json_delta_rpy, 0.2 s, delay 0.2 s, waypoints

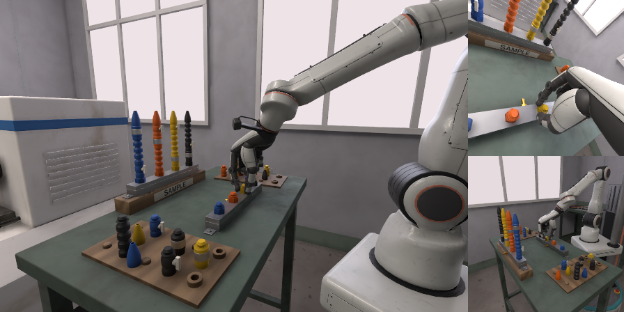R 478 131 872, 1 1 -100, 97 -26 0, 2, tips 21 44 175, 39 73 176, 9 62 100, -14 57 90, -30 56 80. Base. Camera -11 609 1108, 73 -65 -20, -66 -75 1

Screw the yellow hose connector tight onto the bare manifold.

{"arm": {"position": {"x": 0.4, "y": -0.1, "z": 0.0}, "rotation": {"roll": -0.1, "pitch": -0.1, "yaw": -13.4}, "grip": 0.00, "thumb": {"thumb_x": 2.6, "thumb_y": 28.5, "thumb_z": -8.7}, "index": {"index_x": -10.7, "index_y": -21.1, "index_z": -9.6}, "middle": {"middle_x": 0.0, "middle_y": 0.1, "middle_z": -6.8}, "ring": {"ring_x": 0.1, "ring_y": 1.0, "ring_z": -6.7}, "little": {"little_x": 0.0, "little_y": 1.7, "little_z": -5.3}}, "base": {"forward": -0.1, "left": 0.5, "turn_left": 0.1}}
